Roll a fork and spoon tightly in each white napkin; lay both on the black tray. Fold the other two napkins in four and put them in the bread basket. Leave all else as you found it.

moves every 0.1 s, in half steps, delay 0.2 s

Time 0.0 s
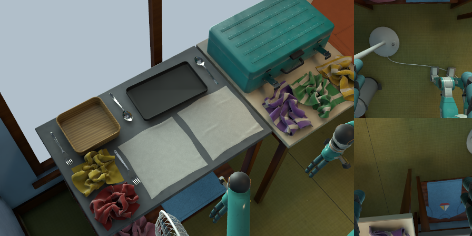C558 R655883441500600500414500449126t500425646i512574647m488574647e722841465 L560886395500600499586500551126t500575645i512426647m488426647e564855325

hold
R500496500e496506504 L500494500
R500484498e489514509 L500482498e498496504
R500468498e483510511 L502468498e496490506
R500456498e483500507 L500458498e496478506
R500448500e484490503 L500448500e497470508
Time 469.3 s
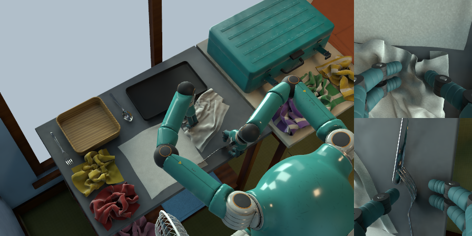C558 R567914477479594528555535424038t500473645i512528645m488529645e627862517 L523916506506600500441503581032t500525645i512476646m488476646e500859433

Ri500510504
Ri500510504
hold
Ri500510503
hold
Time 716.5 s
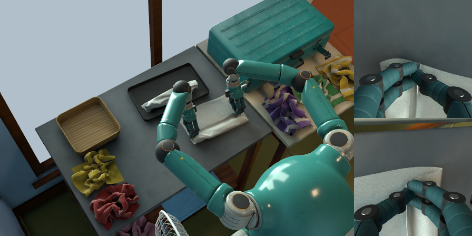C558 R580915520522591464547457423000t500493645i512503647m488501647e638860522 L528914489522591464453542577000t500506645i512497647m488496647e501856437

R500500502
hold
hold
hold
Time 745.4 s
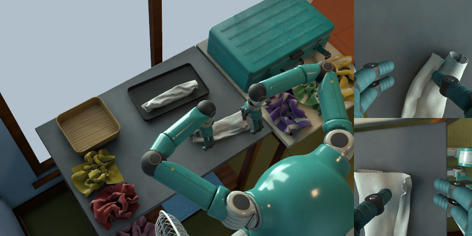C558 R590906499504600499552497415056t500463645i512536646m488536646e657848525 L538906476501600498449502586050t500534645i512467647m488467647e490846420

R490486529498500502500e504486498 L483484507
R490490529498500504500e506490498 L485490507
R492496527 L487494509
R494502522 L489500509
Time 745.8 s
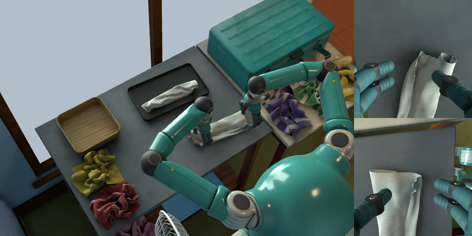C558 R589903505502600498552497414056t500463645i512536646m488536646e659846525 L535901477501600498449502586050t500534645i512467647m488467647e489844419

R492500521 L489500511
R490502519 L489502509
R490504519 L489502509
R492506519 L491504511
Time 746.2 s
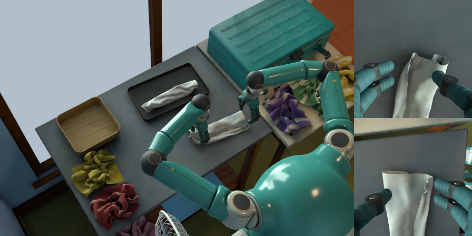C558 R587903510501600497552497415056t500463645i512536646m488536646e659846525 L532901479501600498449503586050t500534645i512467647m488467647e490843419

R493508517 L491506513
R493508517 L491506511
R495506512
hold
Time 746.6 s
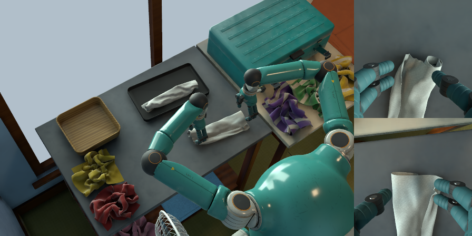C558 R585904514501600497552497415056t500463645i512536646m488536646e658847525 L530902482501600497449503586050t500534645i512467647m488467647e490844420

hold
L500500502
L500500502
Rt500499500i500501500m500501500 L500502502
R498508500 L497506512t500495499i500504499m500504499
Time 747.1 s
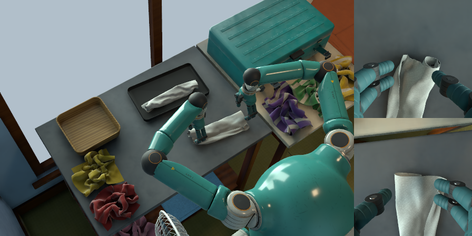C558 R585905515501600497552497415056t500463645i512536646m488536646e658848525 L530903482501600498449503586050t500534645i512467647m488467647e490844420

R494516502 L494512524t500498500i500502500m500502500
R494520502 L494516530500498498500t500494499i500505499m500505499
R494518502 L494518528t500501500i500500501m500500501
R496518502502500500500 L496518520
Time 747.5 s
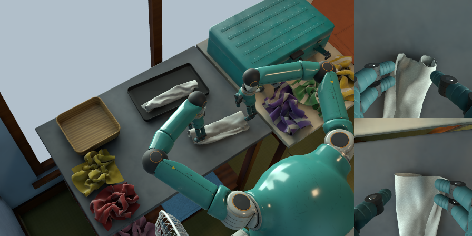C558 R585906515501600497552497415057t500462645i512537646m488536646e657849525 L529904485501600498449503586045t500531645i512469646m488469646e491845422

R498516502 L497518512t500502501
R498514500 L497518508
R498514500 L498516506i500500499
R500514500 L500516504
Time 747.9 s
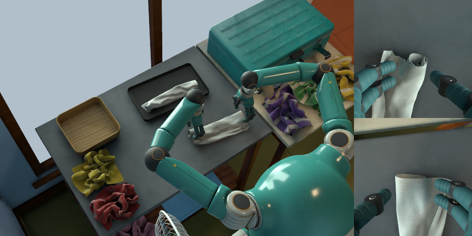C558 R584910515501600498552498415057t500462645i512537646m488537646e656851525 L528908490502600497448503585046t500532645i512469647m488469647e492848425

R502514500 L500518502
R500512500 L500520502
R500512500 L500520502
R500510500 L500518500
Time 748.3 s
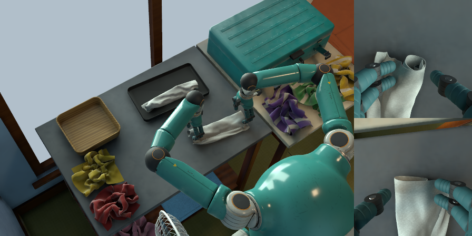C558 R584913515501600498552498415057t500462645i512537646m488537646e656852525 L528911490502600498448503585046t500532646i512469646m488469647e493850425

R500510500 L500518500
hold
R500502500 L500504500
hold
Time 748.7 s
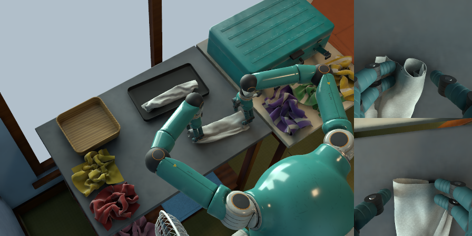C558 R584915515501600498552498415057t500462645i512537646m488537646e656853525 L528915491502600498448503585046t500532646i512469646m488469647e493852426

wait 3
R500502500 L500502500
R500504500
R500506500 L500504500
L500504500
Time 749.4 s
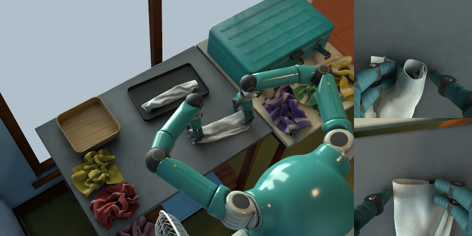C558 R584916515501600498552498415057t500462645i512537646m488537646e656854525 L528916491502600498448503585046t500532646i512469646m488469647e493852426

R500504500 L500504500
R500506500 L500506500
hold
Lt500501500m500501499
hold
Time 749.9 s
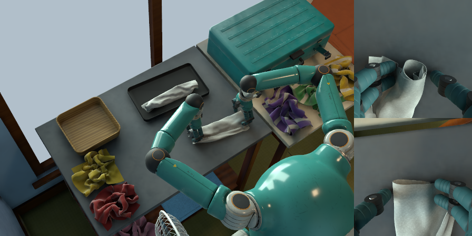C558 R584916515501600499552498415057t500462645i512537646m488537646e656854525 L528917491502600498448503585046t500532646i512469646m488469647e493852426

Rt500500501
hold
Rt500505500i500495500m500495500 L500504500t500496500i500504500m500504500
Rt500505500
R500504498 Lt500495500i500504500m500504500
Rt500505500i500495500m500495500 Lt500495500i500504500m500504500
Rt500505500i500495500m500495500 Lt500495500i500504500m500504500
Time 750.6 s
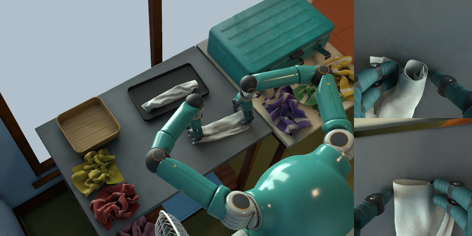C558 R583916516501600499552499414053t500463645i512534646m488534646e656854525 L528917491502600498448502585042t500531645i512471646m488472646e493852426

Rt500505500i500495500 Lt500495500i500504500m500504500
Rt500505500i500495500m500495500 L500504498t500495500i500504500m500504500
Rt500505500i500495500m500495500 Lt500495500i500504500m500504500
Rt500505500i500495500 Lt500495500i500504500m500504500
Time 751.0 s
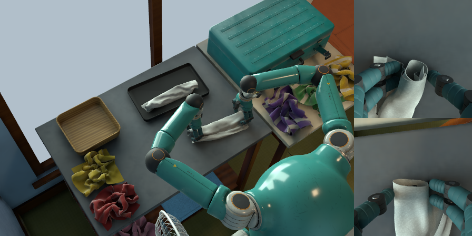C558 R583916515501600499552499414045t500467646i512529646m488529646e656854525 L528917491502600498448502585034t500527645i512476646m488476646e493852426

Rt500505500i500495500m500495500 Lt500495500i500504500m500504500
Rt500505500i500495500m500496500 Lt500495500i500504500m500504500
Rt500505500i500495500m500496500 Lt500495500i500504500m500504500
R502504498t500506500i500495500m500495500 L500504498t500495500i500504500m500504500
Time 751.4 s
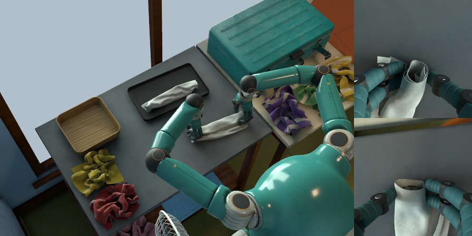C558 R583916515501600499552499415037t500470646i512523646m488524646e656854525 L528917491502600498448502585025t500522646i512480646m488480646e493852426

Ri500495500 Lt500495500i500504500m500504500
Rt500506500i500495500m500495500 Lt500495500i500504500m500504500
Rt500506500i500495500m500495500 Lt500495500i500504500m500504500
Rt500506500i500495500m500495500 Lt500495500i500504500m500504500
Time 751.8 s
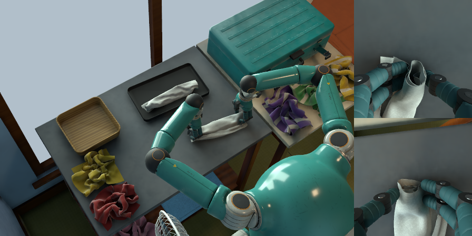C558 R583916515501600499552499415027t500474646i512518646m488519646e656854525 L528916491502600498448502585016t500518646i512484646m488484646e493852426

Rt500506499i500495500m500495500 Lt500495500i500504500m500505500
Rt500506499i500495500m500495500 Lt500494500i500504500m500505500
Rt500506500i500495500m500495500 Lt500494500i500504500m500505500
Rt500505500i500495500m500495500 Lt500494500i500504500m500505500
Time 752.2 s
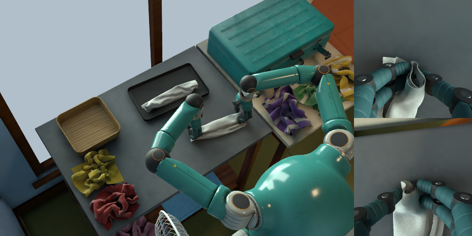C558 R583916515501600499552498415018t500479646i512513647m488515647e656854525 L528916491502600498448502585007t500513646i512489646m488488647e493852426

Rt500505500i500495500m500495500 Lt500494500i500504500m500505500
Rt500506500i500495500m500494500 Lt500494500i500505500m500506500
Rt500506500i500494500m500494500 L500504498t500493499i500505500m500506499
Rt500506500i500494500m500494500 L500504498t500497499i500506500m500507499
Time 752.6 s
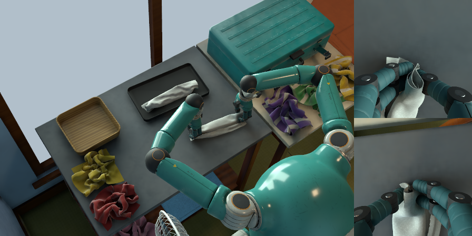C558 R583916515501600498552498415008t500484646i512508647m488510647e656854525 L528916491502600498448502585000t500508646i512492647m488492647e493852426

Rt500507499m500494499 Li500508499
Rt500507499m500493499 Lt500489495i500508496m500508496
Rt500505498i500496498m500496498 Lt500480490i500513493m500514493
R502504500t500514494i500489495m500490495 L498504500t500473485i500518490m500519490
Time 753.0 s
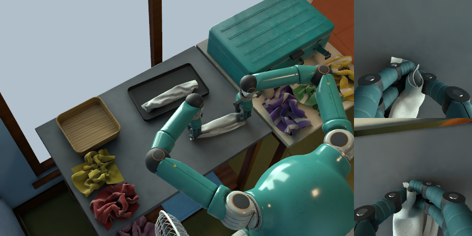C558 R583916515501600499552498415000t500487647i512503648m488506648e656854525 L528916491502600498448503585000t500508647i512494648m488495648e493852426

Rt500521489i500483491m500484492
Rt500525487i500481490m500481491 Li500519490
hold
Rm500482491 L500504500
hold
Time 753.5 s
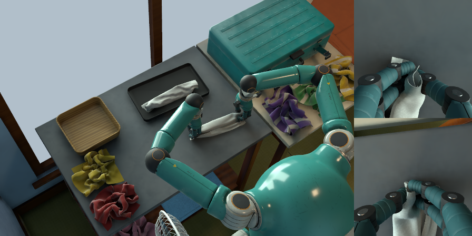C558 R583916515501600498552498415000t500488646i512502647m488504647e656854525 L528916491502600498448503585000t500507647i512494648m488495648e493852426

R500506500
hold
hold
R502504500
hold
L500502500
hold
hold
L500504500
R502506500
hold
R502504500
L500502500
hold
hold
L500504500
hold
hold
L500502500
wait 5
R500502500 L500500500
R500500500498500498500 L500496500
R498498500 L500494500
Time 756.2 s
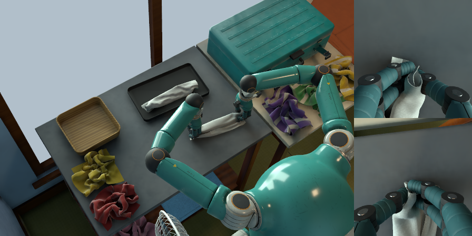C558 R583916515501600498552498415000t500488646i512501647m488504647e656854525 L528916491502600498448503585000t500506647i512494648m488495648e493852426

R498494502 L502492498
R498490502 L502490498
R498488502 L500488500
R498488504 L500486500
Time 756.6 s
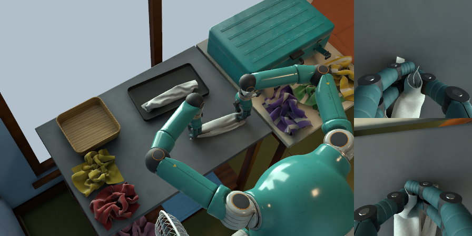C558 R583915515502600497552497415000t500491646i512498646m488504647e655854525 L529915490502600498448503585000t500506647i512494648m488495648e493852426

R496486504 L502486498
R496484504 L502484498
R496484506 L502484498
R497484508 L502482498
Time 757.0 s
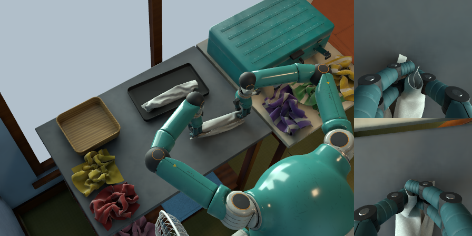C558 R582912516502600497552497415000t500491646i512498646m488504647e655852525 L529912490502600498448503585000t500506647i512494648m488495648e493850425

R498484506 L502484498
R498490504 L500490498
L500496500
R500500500
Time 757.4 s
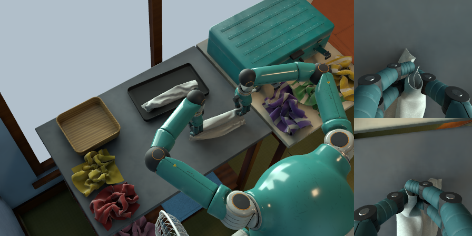C558 R582909517502600497552497415000t500491646i512498646m488504647e654851525 L529909490502600498448503585000t500506647i512494648m488495648e493849425

hold
R500498500 L500498500
R500488500 L500490498
R500478502 L500480498
R498474502 L500474498
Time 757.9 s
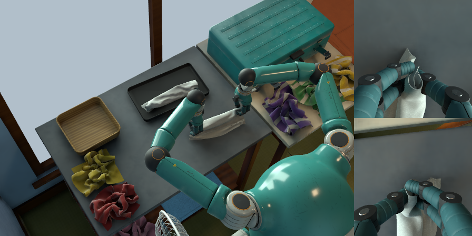C558 R582909517502600497552497415000t500491646i512498646m488504647e654851525 L529908490502600498448503585000t500506647i512494648m488495648e493848425

R498474502 L500474498
R498474502 L502474498498502500500
R500472502 L502474498
R498474502 L500474498
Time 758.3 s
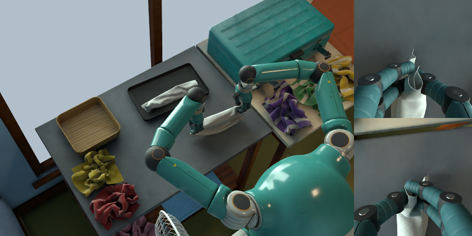C558 R581904518502600497552497415000t500491646i512498646m488504647e654849525 L529904489502600498448503585000t500506647i512494648m488495648e493846425

R498474504 L500474498
R498474502 L500474498
R498472502 L500474498
R500474502 L500474498
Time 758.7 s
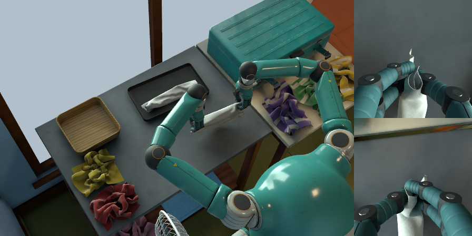C558 R581898518502600497552497415000t500491646i512498646m488504647e653846525 L529898489502600497449503586000t500506647i512494648m488495648e493843425

R500474502 L500474498
R498474502 L502474498
R498474502 L502476498
R500484502 L500484500
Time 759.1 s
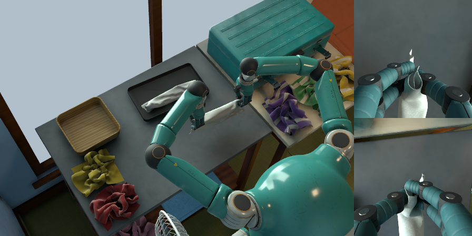C558 R581892519502600497552497415000t500491646i512498646m488504647e653844524 L529893489502600497449504586000t500506647i512494648m488495648e493841425

hold
hold
hold
hold
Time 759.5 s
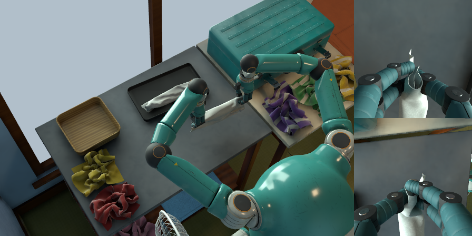C558 R580889519502600497552497415000t500491646i512498646m488504647e652842524 L530889489502600497449503586000t500506647i512494648m488495648e493839425

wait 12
B501500500
B502501500
B503502500
B504502500
B506502500
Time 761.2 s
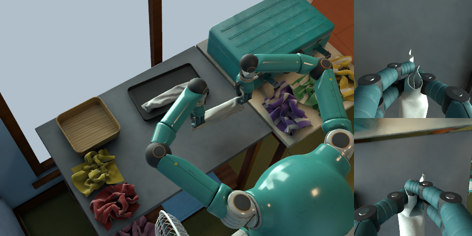C558 R580889519502600497552497415000t500491646i512498646m488504647e652842524 L529889489502600497449504586000t500506647i512494648m488495648e493839425

R500500500 B507503500
B508504500
B508504500
B509504500
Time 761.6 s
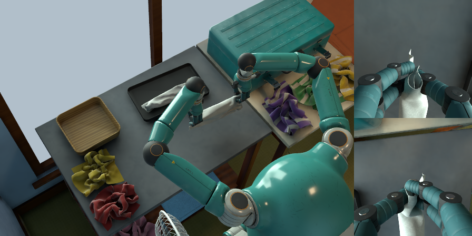C558 R578889521502600497552497415000t500491646i512498646m488504647e650842526 L527889490502600497449504586000t500506647i512494648m488495648e491839426

B509504500
B510504500
B509504500
B509504500
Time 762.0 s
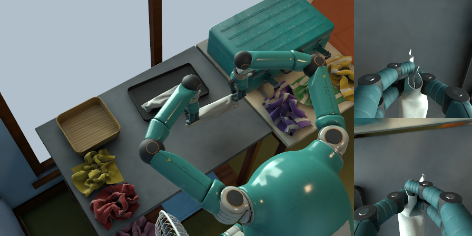C558 R574889523502600497552497415000t500491646i512498646m488504647e646842528 L523889493502600497449504586000t500506647i512494648m488495648e488839429

B508504500
B507503500
B506503500
B505502500
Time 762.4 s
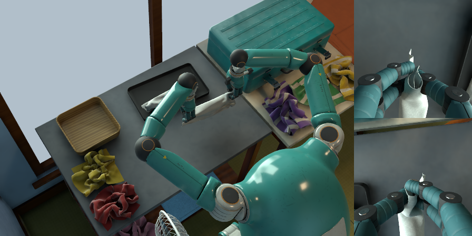C558 R571889525502600497552497415000t500491646i512498646m488504647e643842530 L520889495502600497449504586000t500506647i512494648m488495648e484839431

B504502500
hold
hold
B501500500
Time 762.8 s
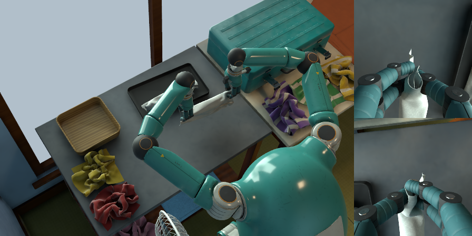C558 R569889527502600497552497415000t500491646i512498646m488504647e640842532 L518889496502600497449504586000t500506647i512494648m488495648e482839432

B503501500
B504502500
B505503500
B506503499
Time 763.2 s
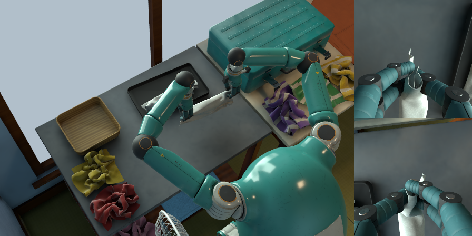C558 R568889527502600497552497415000t500491646i512498646m488504647e640842532 L517889497502600497449503586000t500506647i512494648m488495648e481839433

B507503499
B508503500
B509504500
B510504500
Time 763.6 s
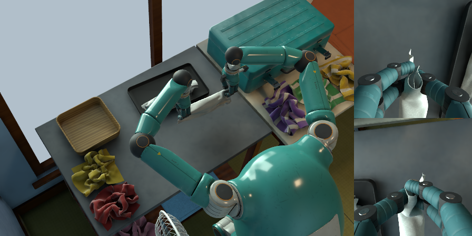C558 R566889529502600497552497414000t500491646i512498646m488504647e638842533 L515889498502600497449503586000t500506647i512494648m488495648e479839434

B510505500
B509504500
B509504500
B508504500
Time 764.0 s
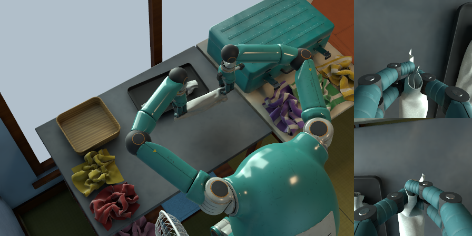C558 R562889531502600497552497414000t500491646i512498646m488504647e634842536 L511889501502600497449504586000t500506647i512494648m488495648e475839437

B508504500
B507503500
B506502500
B504502500
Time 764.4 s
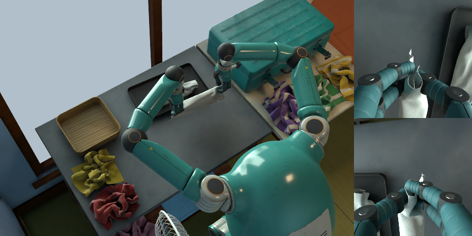C558 R559889533502600497552497414000t500491646i512498646m488504647e631842538 L508889503502600497449504586000t500506647i512494648m488495648e472839439

B503501500
hold
hold
B501501500
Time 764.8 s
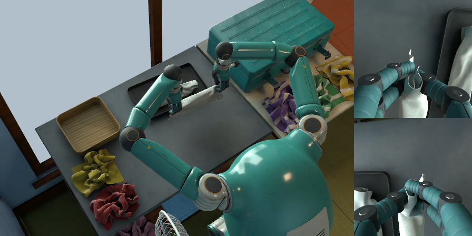C558 R557889534502600497552497414000t500491646i512498646m488504647e629842539 L506889504502600497449504586000t500506647i512494648m488495648e470839440

B503502500
B505503500
B506503500
B507503500
